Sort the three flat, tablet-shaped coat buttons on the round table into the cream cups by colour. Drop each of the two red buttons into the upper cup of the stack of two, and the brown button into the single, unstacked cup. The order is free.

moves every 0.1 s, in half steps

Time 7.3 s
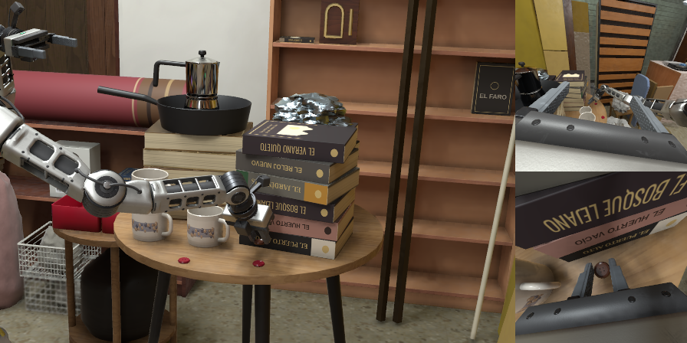C515 R506652646530577556589498454028e422607587 L378541678591507459459517411110e312595741

R437412486496482496500
R422424499492480499500
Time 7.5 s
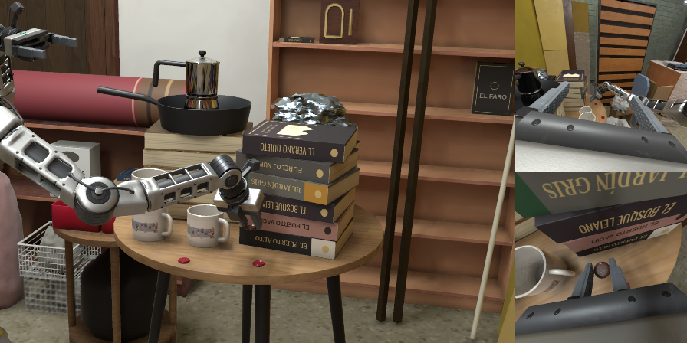C515 R501642644530577557591494459028e420608580 L378541678591507459459517411110e312595741

R412446522490482503500
R409468546489482507500
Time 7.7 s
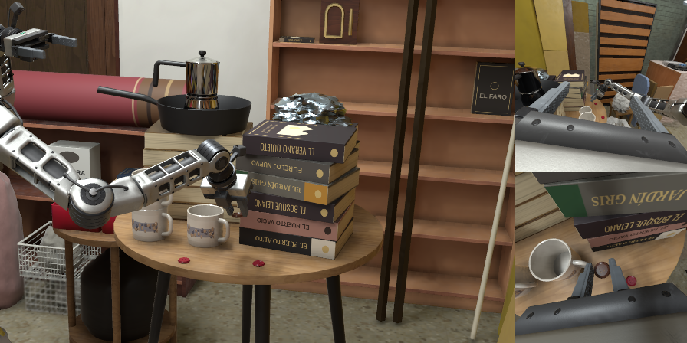C515 R489634646525580555594493468028e419608575 L378541678591507459459517411110e312595741

R411488566491486511500
R423502577491488511500e503514542
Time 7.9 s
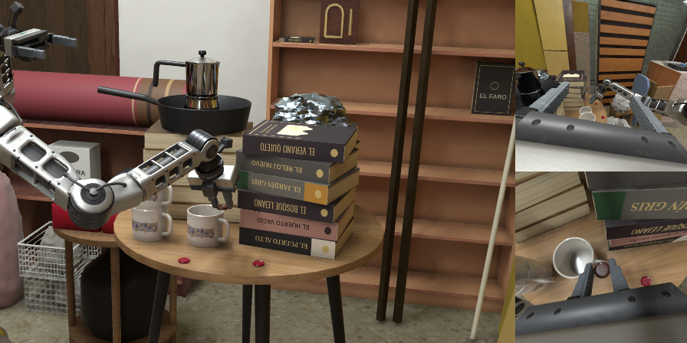C515 R480632652519582553596495473028e419608576 L378541678591507459459517411110e312595741

R441512570493492510500
R460516553495496508500
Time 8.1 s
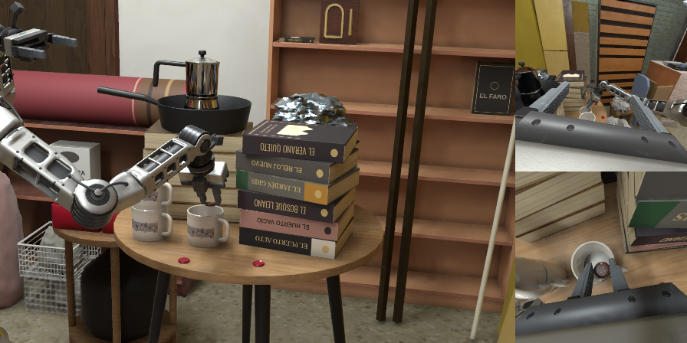C515 R473633660514585551597498476028e419610582 L378541678591507459459517411110e312595741

R480516529
R493514510
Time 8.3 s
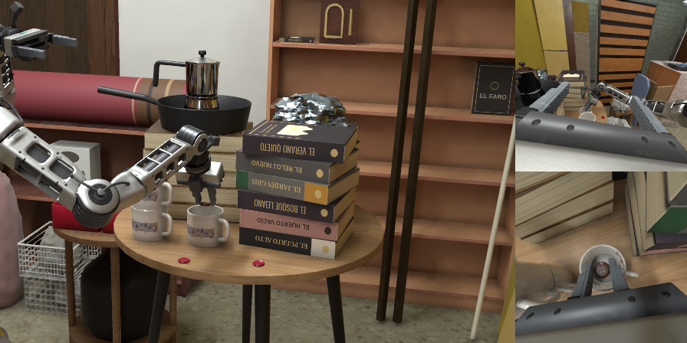C515 R471635664512585551597500477028e419611584 L378541678591507459459517411110e312595741

R500510500
hold
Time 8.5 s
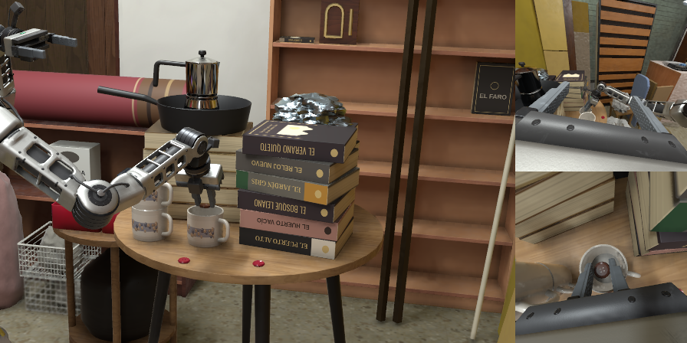C515 R470636664512585551597500477028e419611584 L378541678591507459459517411110e312595741

hold
hold
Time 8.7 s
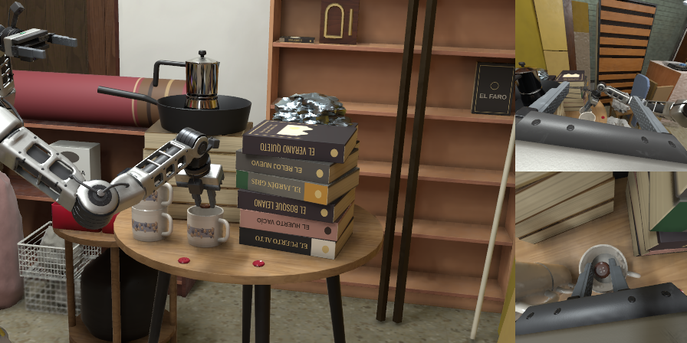C515 R470636664512585551597500477028e419611584 L378541678591507459459517411110e312595741

R498514498
R496526498500498500510
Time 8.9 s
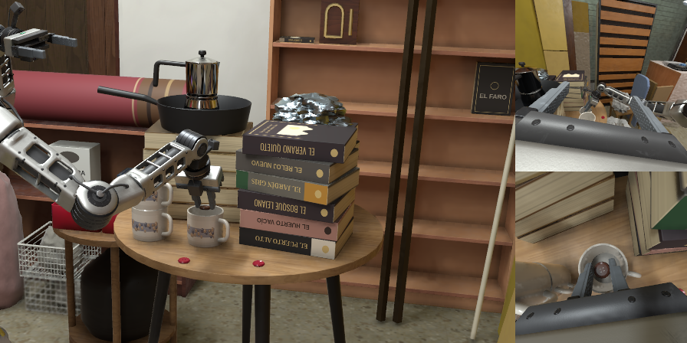C515 R470638664512585551597500477028e419612584 L378541678591507459459517411110e312595741

R498520498500498500507
hold
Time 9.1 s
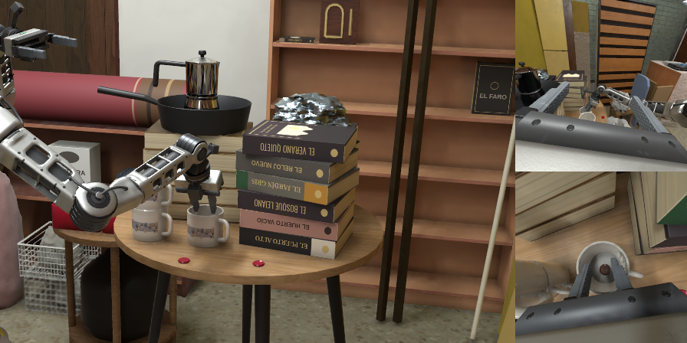C515 R470640664512585551597500478035e418612583 L378541678591507459459517411110e312595741

hold
R500500500
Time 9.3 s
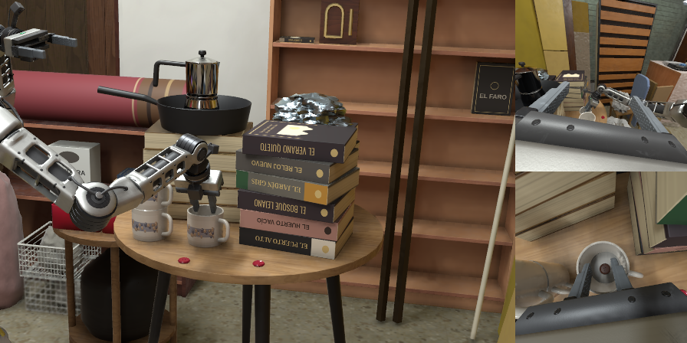C515 R470640664512585551597500478035e418612583 L378541678591507459459517411110e312595741

hold
hold
R500492500
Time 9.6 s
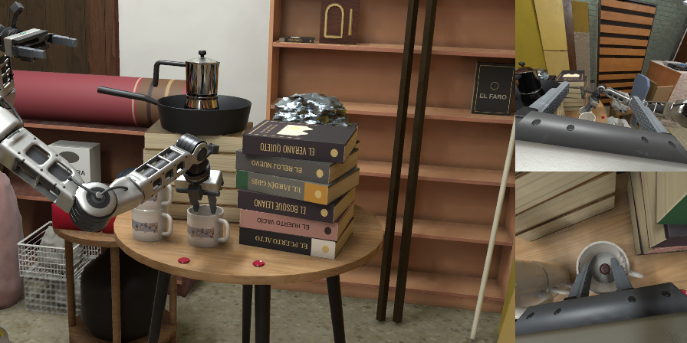C515 R470640664512585551597500478035e418612583 L378541678591507459459517411110e312595741

R502480496500502500500
R518468475502508498500
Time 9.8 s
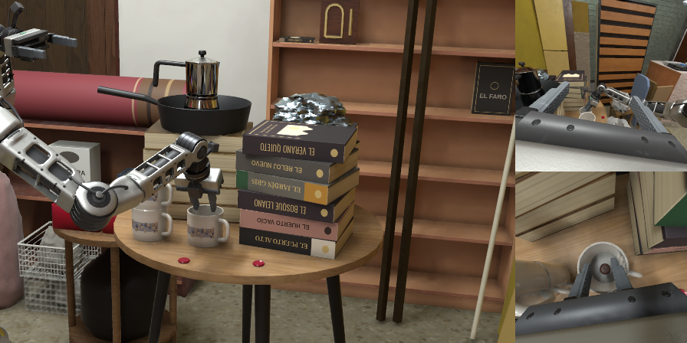C515 R470638663512585551597500477035e418612583 L378541678591507459459517411110e312595741

R536462448504516498514
R551474429504526496500e497490460
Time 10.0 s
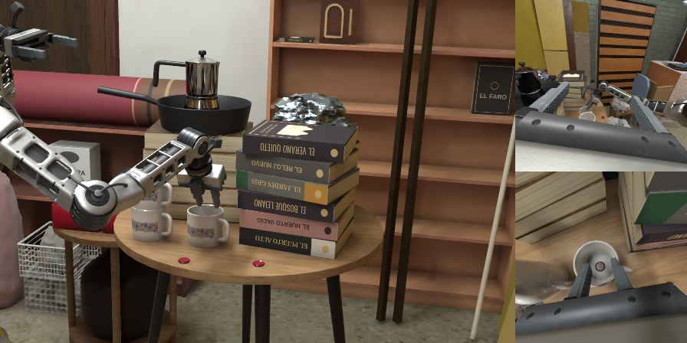C515 R474634658516584551596499472040e419610579 L378541678591507459459517411110e312595741

R563492424504532496500e493496461
R569514427504534496500e492500469
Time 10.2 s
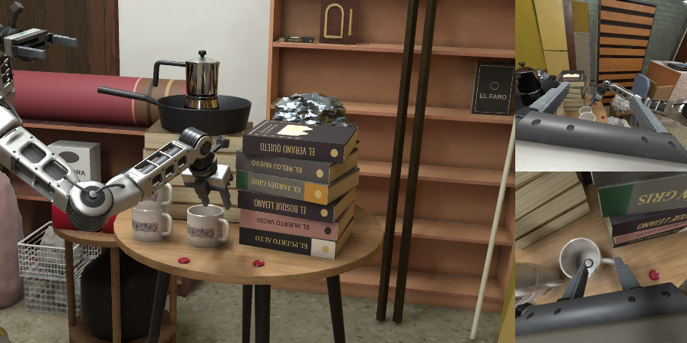C515 R480633650523583551592499460049e418610575 L378541678591507459459517411110e312595741

R573528433504536498500
R570544441502536500500
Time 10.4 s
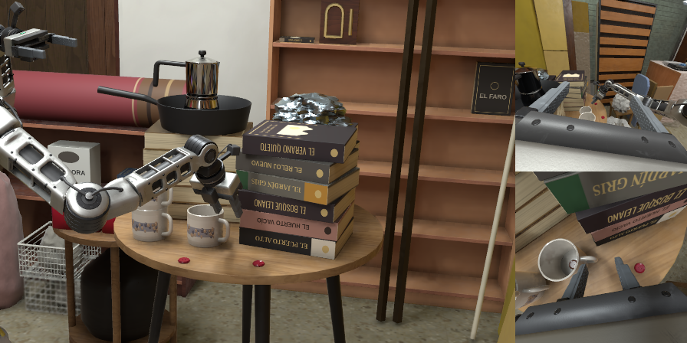C515 R488635643530582548586499449049e417610573 L378541678591507459459517411110e312595741

R568556447500536500500
R565566454500536502500
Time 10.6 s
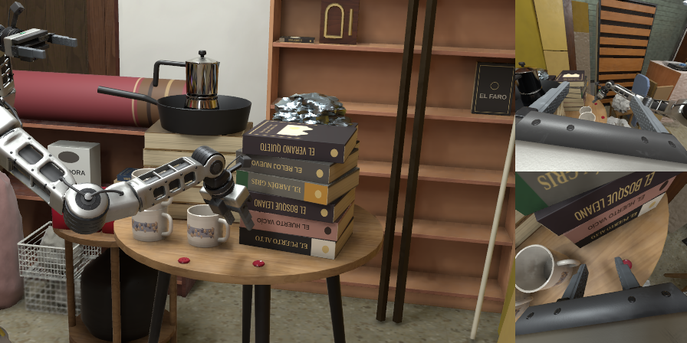C515 R494640638535582545580499440049e417610573 L378541678591507459459517411110e312595741

R561570462498534502500
R546564473498526502500
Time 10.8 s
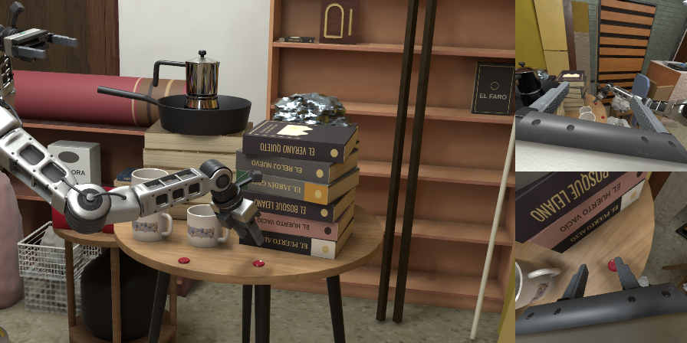C515 R501647633539583540571500430049e417611576 L378541678591507459459517411110e312595741

R531552482498518502500
R515536491498510502500
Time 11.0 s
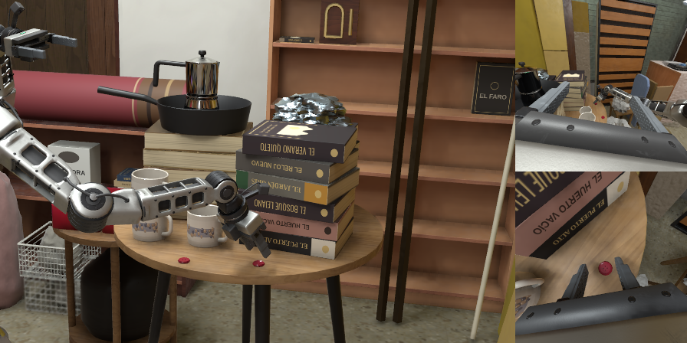C515 R506655630542583536564500423049e418611579 L378541678591507459459517411110e312595741

R504520498500504500500
hold
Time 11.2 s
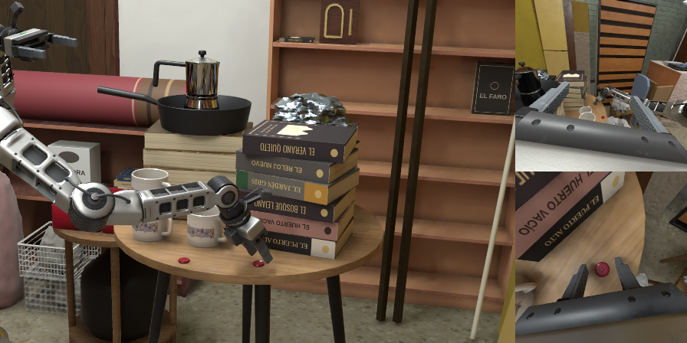C515 R507657630543584535563500422049e418611580 L378541678591507459459517411110e312595741

R500502500
hold
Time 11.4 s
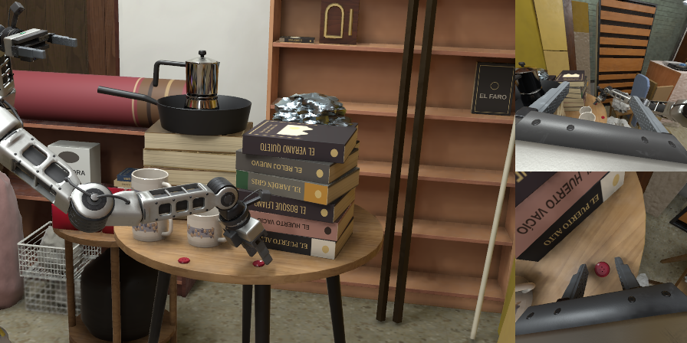C515 R507657629543583535563500422049e418612579 L378541678591507459459517411110e312595741

hold
R498510502
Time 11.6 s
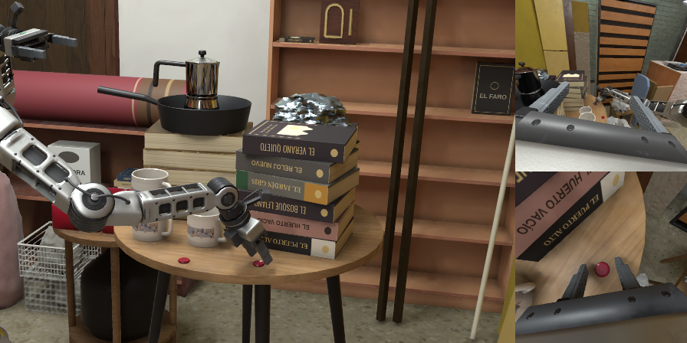C515 R507657630543583535563500422049e418612580 L378541678591507459459517411110e312595741

R498520504
R498520504
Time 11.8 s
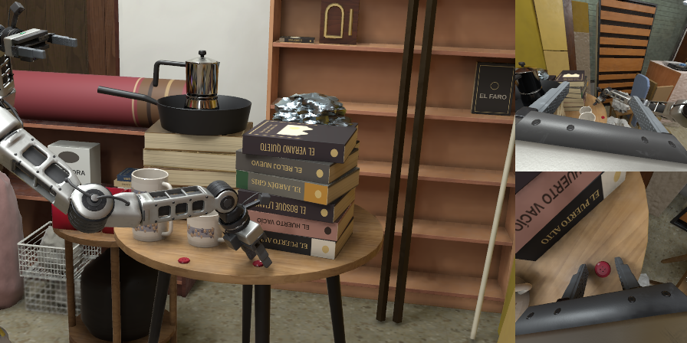C515 R506660630543583535563500422049e418612580 L378541678591507459459517411110e312595741

R500510500500500500460
R500506498500500500460
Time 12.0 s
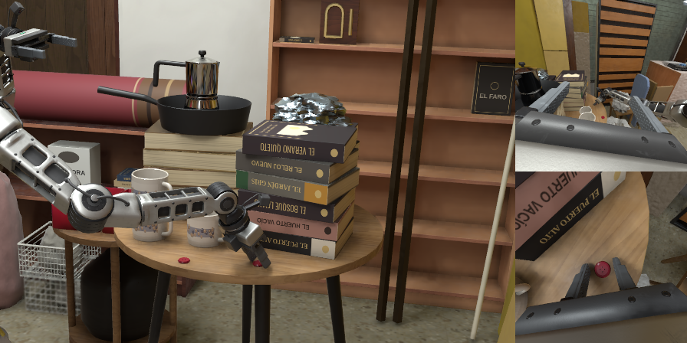C515 R506660630543583535563500422029e417612580 L377541678591507459459517411110e312595741

R500506500500500500460
R500506502500500500490
R500506502500500500490
R500506502500500500490
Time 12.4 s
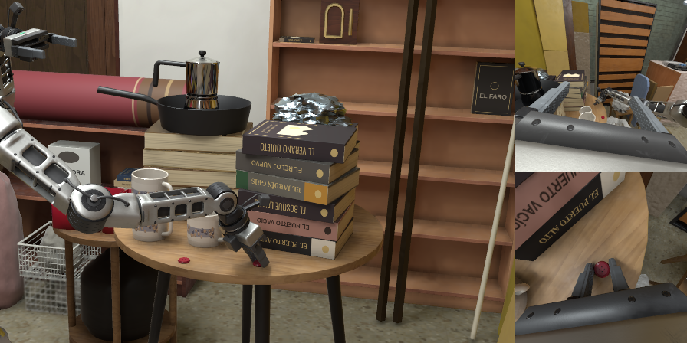C515 R506660630543583535563500422029e417612580 L377541678591507459459517411110e312595741

hold
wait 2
R483484507498498502500
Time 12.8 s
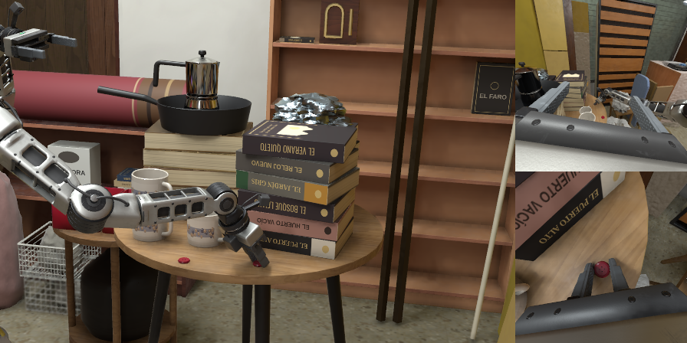C515 R506660630543583535563500422029e417612580 L377541678591507459459517411110e312595741

R467462514e489506481
R453438519500496502500
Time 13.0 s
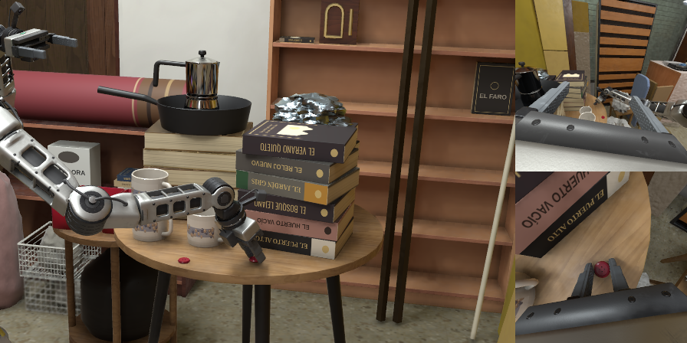C515 R504658631543584534563499423029e416613578 L378541678591507459459517411110e312595741

R440430526500494504500
R434428530498492504500
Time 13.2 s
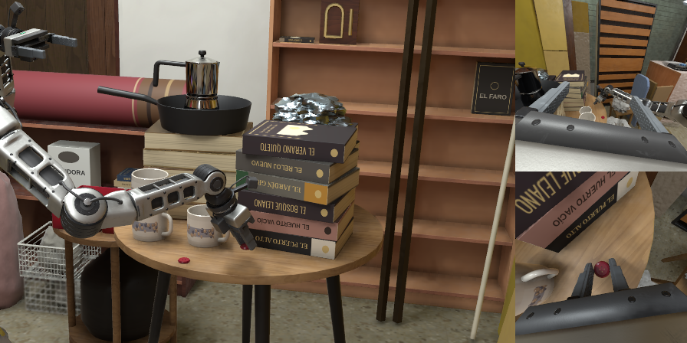C515 R497649634541584535565500424029e415613574 L378541678591507459459517411110e312595741

R432428531498492506500
R432426531498492506500
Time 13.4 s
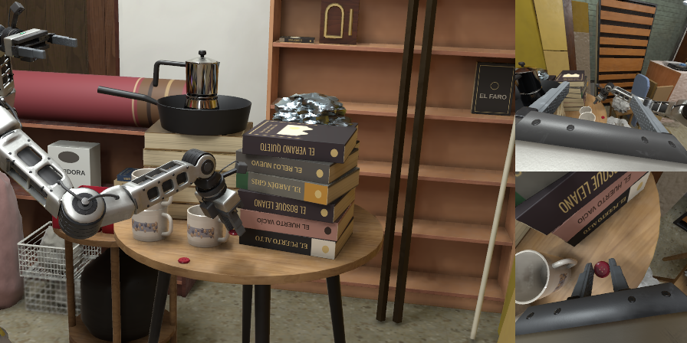C515 R489641637539585535567500426029e415612572 L378541678591507459459517411110e312595741

R434426532498490506500
R434426534498490506500
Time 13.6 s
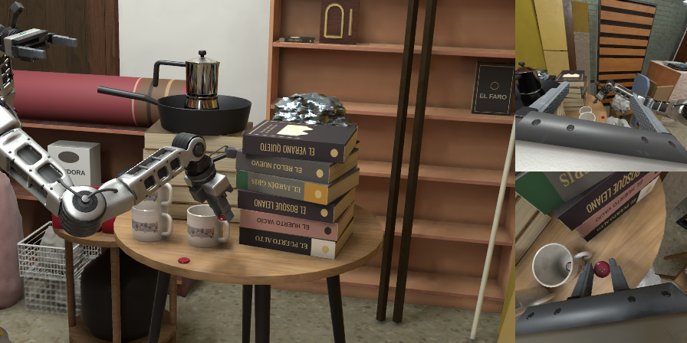C515 R482633640536586536569501428029e416610571 L378541678591507459459517411110e312595741

R433428538498490506500e515490517
R433430542498488504500e516492527
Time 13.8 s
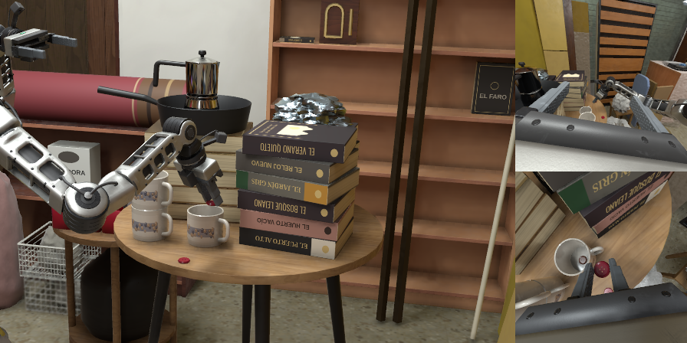C515 R475626644534587536572501430029e417609573 L378541678591507459459517411110e312595741

R433436548498488504500e516492535
R430446551498490502500e515492541
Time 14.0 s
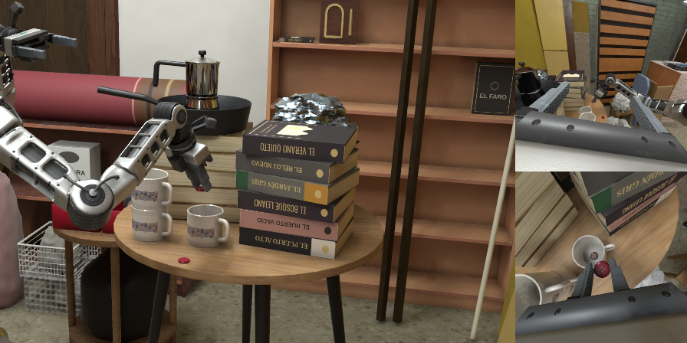C515 R468618649531588537575502434029e419608576 L378541678591507459459517411110e312595741

R424458555500492502500e516488535
R420472557500494500500e516484527
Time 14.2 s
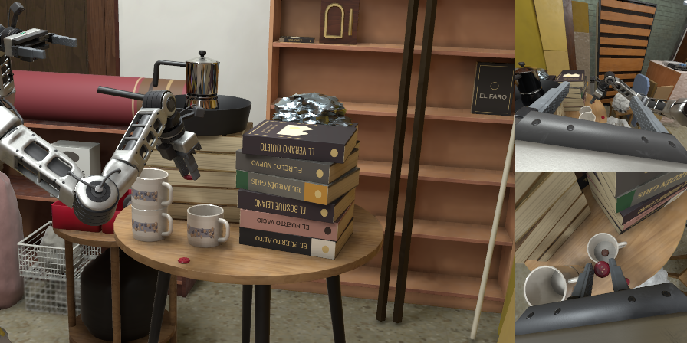C515 R460614655530588538577502436029e421607580 L378541678591507459459517411110e312595741

R418484557500496500500e516480523
R414494556500496498500e514482525
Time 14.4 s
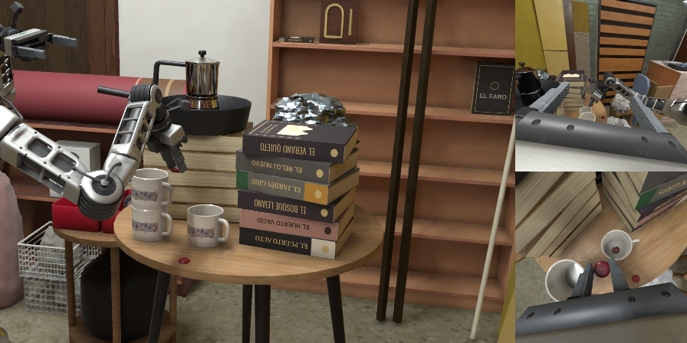C515 R451612661530588538578501437029e423605583 L378541678591507459459517411110e312595741

R416502550e510486529
R431506539e508490525
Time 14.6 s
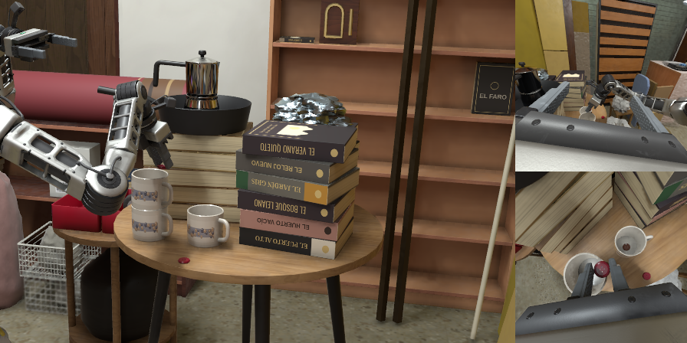C515 R442612667530587538578500438029e424604586 L378541678591507459459517411110e312595741

R450508529e507490517
R473512516e504496506
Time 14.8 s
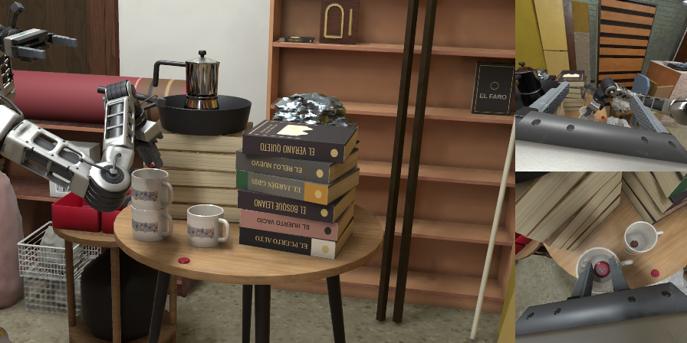C515 R437612670530587538578500438029e425602588 L378541678591507459459517411110e312595741

R490514505
hold
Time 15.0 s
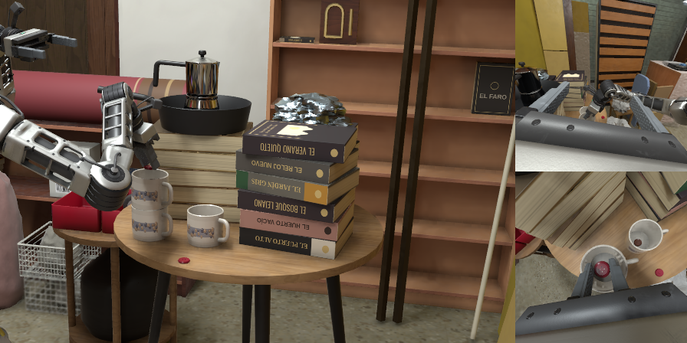C515 R434614671530587538579500438029e425603588 L378541678591507459459517411110e312595741

hold
hold
hold
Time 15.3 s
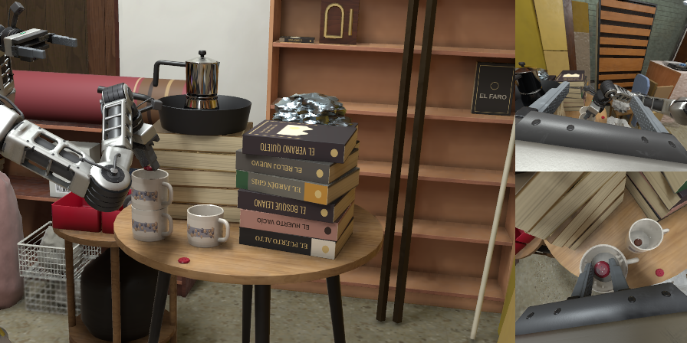C515 R434614671530587538579501438029e425603588 L378541678591507459459517411110e312595741

R500522498500500498500
R498542498
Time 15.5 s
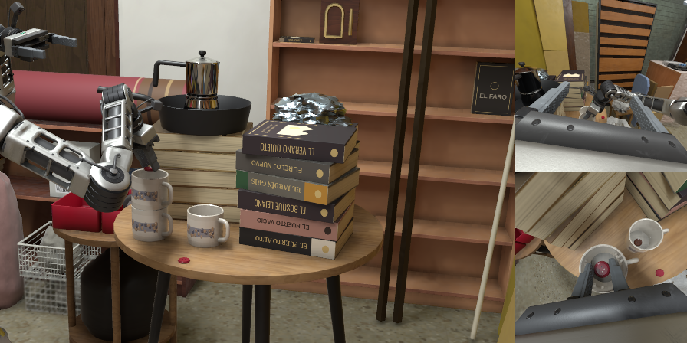C515 R435616671530587538578500438029e424603587 L378541678591507459459517411110e312595741

R498542500
R500530500500500500510
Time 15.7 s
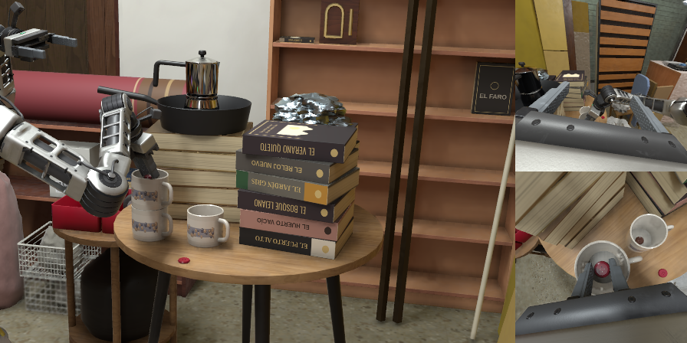C515 R434621671530587538579500438029e423605585 L378541678591507459459517411110e312595741

R500516500500500500507
hold
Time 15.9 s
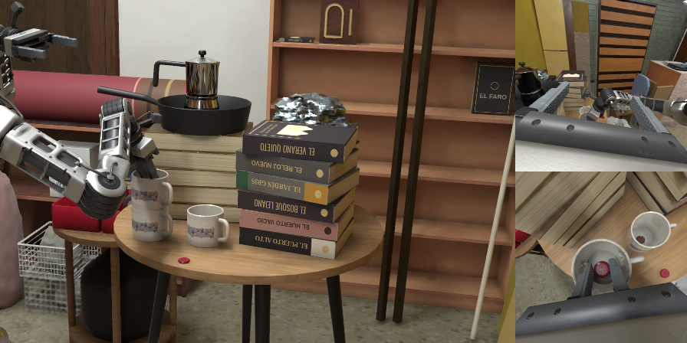C515 R434623671530587538579500438029e422606585 L378541678591507459459517411110e312595741

hold
hold
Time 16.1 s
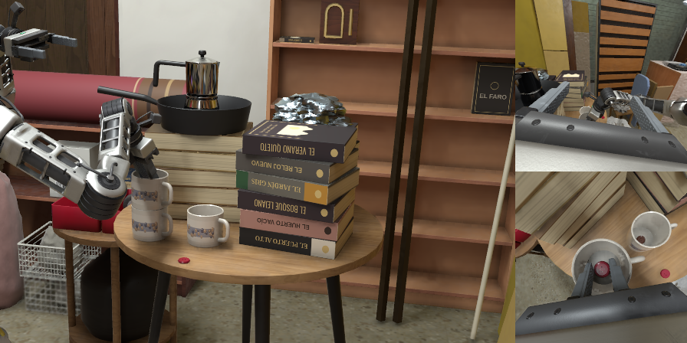C515 R434623671530587538579500438029e422606585 L378541678591507459459517411110e312595741

hold
hold
